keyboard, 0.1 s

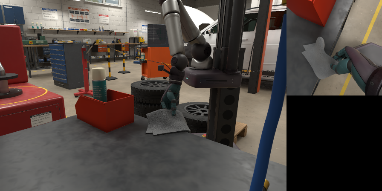R 127 304 821, 20 71 -68, -58 64 50, 0, tips 16 40 124, 22 56 126, 4 54 125, -13 51 122, -28 51 109. Camera 346, 0 26 97, 100 0 0

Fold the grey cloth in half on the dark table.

> d1
